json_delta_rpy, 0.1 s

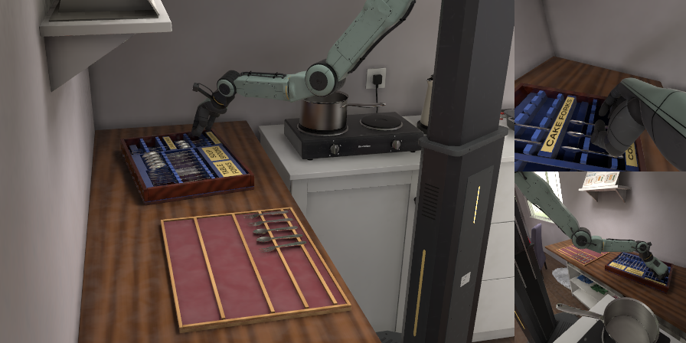R 782 212 63, 18 41 -89, 83 -55 -9, 3, tips 22 40 129, 24 72 131, 8 52 90, -13 48 79. Base. Camera -924 1462 813, 68 -62 -39, -67 -74 0

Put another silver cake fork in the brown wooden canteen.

{"arm": {"position": {"x": -18.0, "y": 6.8, "z": 2.5}, "rotation": {"roll": -0.7, "pitch": -0.1, "yaw": -0.1}}}
